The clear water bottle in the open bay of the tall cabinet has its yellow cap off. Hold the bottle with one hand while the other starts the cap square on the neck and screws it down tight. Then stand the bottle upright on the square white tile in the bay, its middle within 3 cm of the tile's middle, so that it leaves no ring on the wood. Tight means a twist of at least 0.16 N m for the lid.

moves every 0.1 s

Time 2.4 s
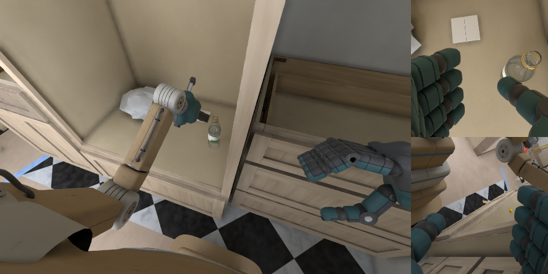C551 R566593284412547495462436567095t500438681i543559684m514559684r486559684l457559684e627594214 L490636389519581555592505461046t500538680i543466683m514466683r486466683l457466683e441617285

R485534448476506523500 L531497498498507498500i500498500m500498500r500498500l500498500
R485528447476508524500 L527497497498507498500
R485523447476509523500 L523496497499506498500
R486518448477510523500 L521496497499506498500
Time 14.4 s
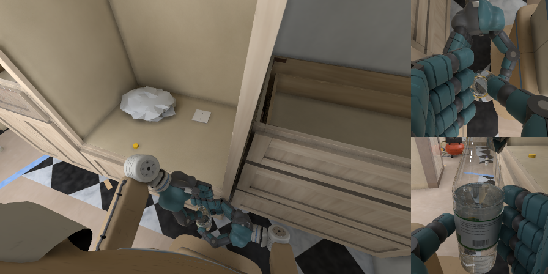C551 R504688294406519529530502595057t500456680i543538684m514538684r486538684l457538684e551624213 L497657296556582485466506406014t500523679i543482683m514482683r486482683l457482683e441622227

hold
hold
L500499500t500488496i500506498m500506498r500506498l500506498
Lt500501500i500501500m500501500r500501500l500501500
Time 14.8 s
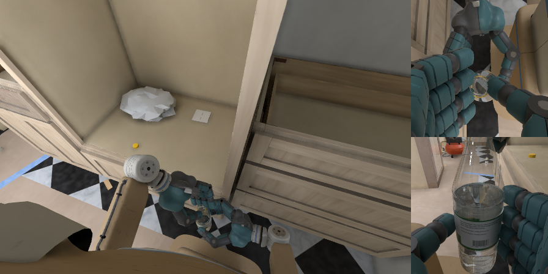C551 R504689294406519529530502595057t500456680i543538684m514538684r486538684l457538684e550624213 L497658296556582485466506406015t500523679i543482684m514482684r486482684l457482683e440622227

Li500499500m500499500r500499500l500499500
Lt500501500i500498500m500498500r500498500l500498500
Lt500501500i500497500m500497500r500497500l500497500
Lt500502500i500497500m500497500r500497500l500497500
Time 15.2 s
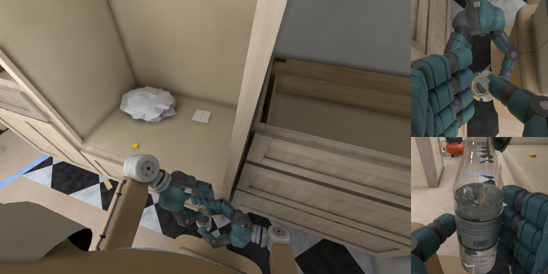C551 R504689294406519529530502595055t500457679i543538684m514538684r486538684l457538684e551624213 L497657296556582485466507406020t500526680i543480684m514480684r486480684l457480684e440622228

Lt500509500i500490500m500490500r500490500l500490500
Lt500514500i500487500m500487500r500487500l500488500
Lt500515500
Lt500507500i500494500m500494500r500494500l500494500
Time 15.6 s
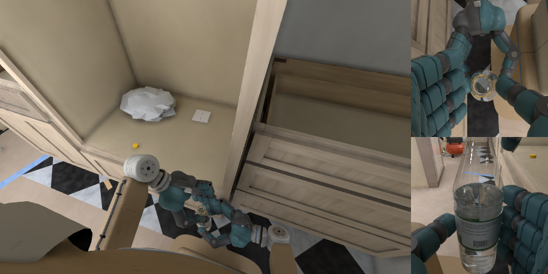C551 R504689294406519529530501595055t500457679i543537684m514538684r486537684l457537684e550624213 L497658297556582486466507406044t500538680i543468684m514468684r486468684l457468684e440622228

Lt500501500
Lt500498500
L496493500
L489484503501499500500
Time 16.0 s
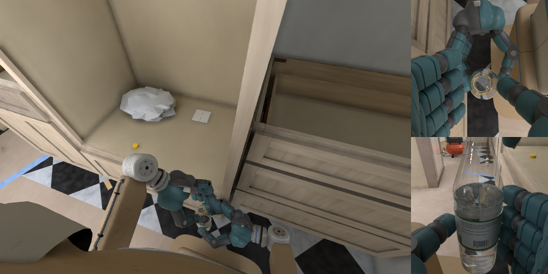C551 R504689294406519529530501595055t500457679i543537684m514538684r486537684l457537684e550624213 L496656297556582486466507406045t500537680i543467684m514467684r486467684l457467684e439622228

L480480510501497501500
L472485518500494503500
L467495529501491505500
L466507538503487507500
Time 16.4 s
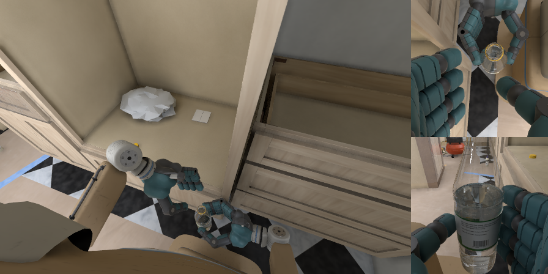C551 R504689294406519529530501595055t500457679i543537684m514538684r486537684l457537684e551624213 L483652308552585493476507403044t500537680i543467684m514467684r486467684l457467684e417619238

L464513544504485508500
L462513546505485508500
L461510547506485507500
L460507547507484506500
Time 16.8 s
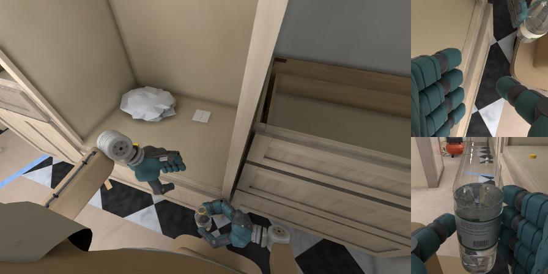C551 R504689294406519529530501595055t500457679i543537684m514538684r486537684l457537684e551624213 L466657328542590510498512401044t500537680i543467684m514467684r486467684l457467684e400611249

Rt500520496 L459506547506483506500
L460506548504481505500
L460508548502477504500
L460511548499473503500
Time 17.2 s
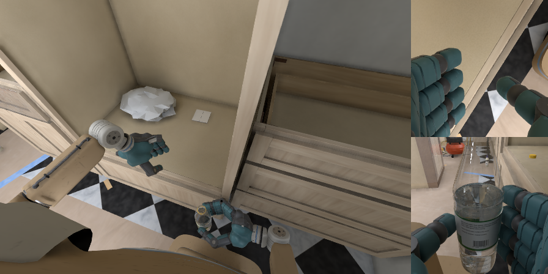C551 R504689294406519529530501595055t500457679i543537684m514537684r486537684l457537684e551624212 L448661350531592524528515405044t500537680i543467684m514467684r486467684l457467684e390603259

L460513547497469501500
L459515546496465500500
L457515544495462499500
L455514542495461498500
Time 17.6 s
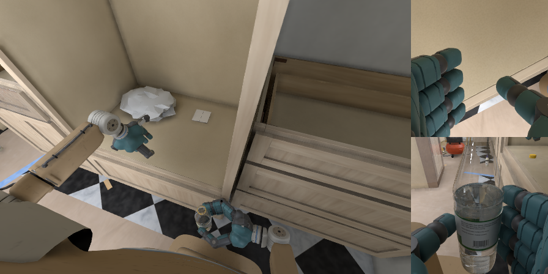C551 R504689294406519529530501595055t500457679i543537684m514537684r486537684l457537684e551624212 L429668370518594529572507431044t500537680i543467684m514467684r486467684l457467684e390600271

L453513540496460498500
L452512538496459498500
L457513533496463499500
L466517525495471500500
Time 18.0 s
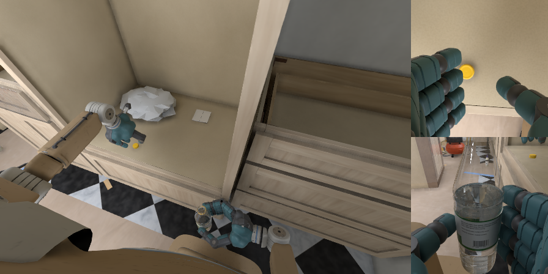C551 R504689293406519529530501595055t500457679i543537684m514537684r486537684l457537684e551624212 L410674386505596528598500481044t500537680i543467684m514467684r486467684l457467684e394598284

L479521514493482501500
L492523505492492501500
L501518499494498501500
L503508496497500502500
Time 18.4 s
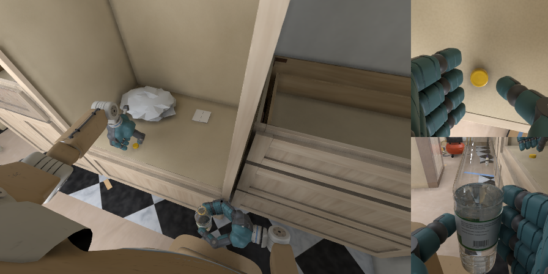C551 R504689293406519529530501595055t500457679i543537684m514537684r486537684l457537684e551624212 L406682388502598518600499492044t500537680i543467684m514467684r486467684l457467684e402598294

L502500497
hold
hold
hold
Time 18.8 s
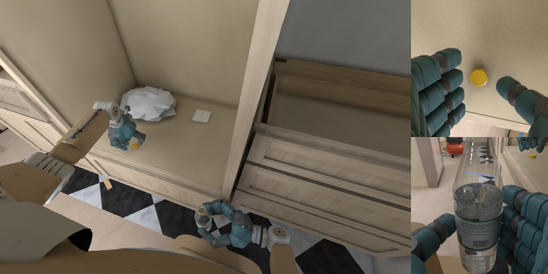C551 R504688293406519529530501595055t500457679i543537684m514537684r486537684l457537684e551624212 L406683388501598518600500492044t500537680i543467684m514467684r486467684l457467684e403598295

L501499499
L500500499499500500500
L500502499498500500500
L500503500497500500500
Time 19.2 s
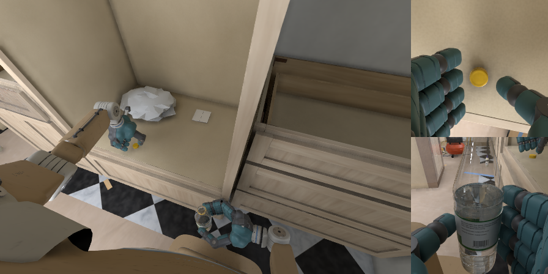C551 R504688293406519529530501595055t500457679i543537684m514537684r486537684l457537684e551624212 L406684388501599516600500492044t500537680i543467684m514467684r486467684l457467684e404598296

L500503501497500500500
L500503500497500500500
L500503500496500501500
L500503500496500501500
